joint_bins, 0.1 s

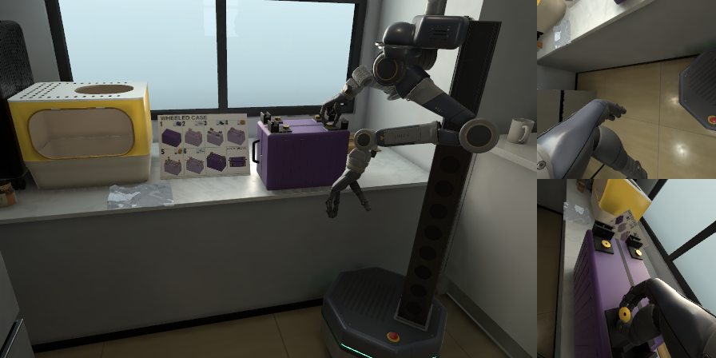R joints 58 55 -103 130 21 -88 66, 384 -131 962, 0 0 -100, 100 5 0, 18, tips 15 30 123, 24 63 125, 6 64 125, -10 42 56, -22 42 51. L joints -13 -57 17 129 0 -63 -1, 128 305 813, -44 26 -86, -90 -4 44, 96, tips 15 12 123, 21 -106 124, 4 -106 125, -13 -107 122, -28 -104 102. Torso joints 638. Base. Camera -150 1357 1392, 44 -80 -41, -87 -50 3

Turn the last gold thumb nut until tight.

122 124 131 127 124 118 136 9 128 128 128 128 128 128 128 128 128 128 128 128 128 128 128 128 128 128 128 128 128 128 255 128 128 128 128 128 128 128 128 128 128 128 128 128 128 128 128 128 128 128
